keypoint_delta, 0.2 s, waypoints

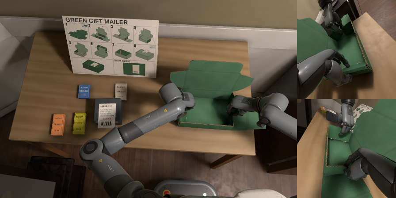R 365 1163 356, -9 98 -15, -80 2 61, 0, tips 16 46 122, 24 56 123, 6 45 63, -14 42 56. L 133 1155 381, -19 98 1, -95 -18 -25, 10, tips 17 -29 123, 25 -67 124, 6 -44 73, -13 -40 65. Base. Camera 1213, -1 94 35, 100 2 0

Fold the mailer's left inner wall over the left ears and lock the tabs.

R500502500501500500501500500t506521489i498479489m500500500r500500500 L498500501509502502490498497t502481494i498518494m500500498r500500498 B500500500
